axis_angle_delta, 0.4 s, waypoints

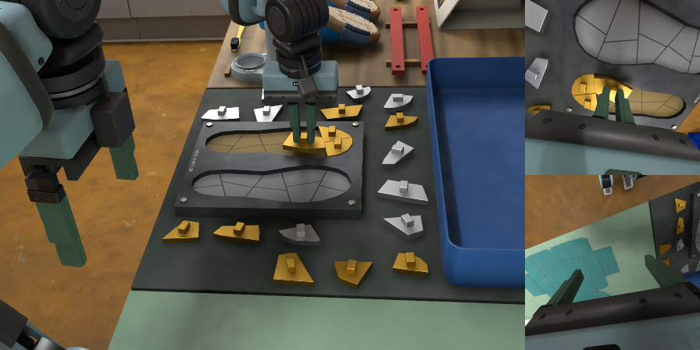R 424 -145 299, 0 0 -100, 0 100 0, 110. L 504 353 52, 0 0 -100, -100 -10 0, 11. Base. Camera 715 -590 695, -23 77 -60, 97 23 -9

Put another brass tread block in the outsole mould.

right position: 0.0 0.0 0.0
left position: 0.1 -0.1 -0.9; gripper: 0.0
base: 0.0 0.0 0.0
